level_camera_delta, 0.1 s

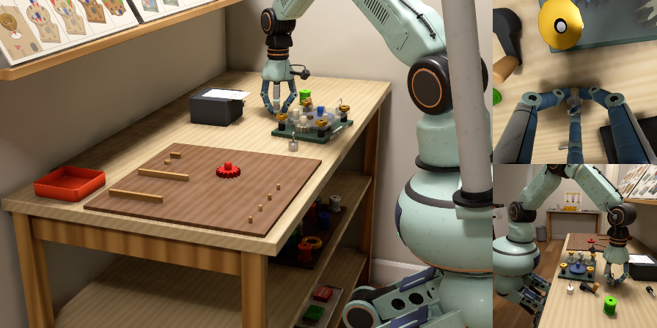R 82 536 1824, 0 100 0, -92 0 -38, 17, tips 0 -17 145, 13 8 145, -14 9 146. Base. Camera 554, 0 36 93, 100 1 0

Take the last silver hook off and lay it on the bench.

R500502500500499500497t500498500i501500500m499501500 B500500500
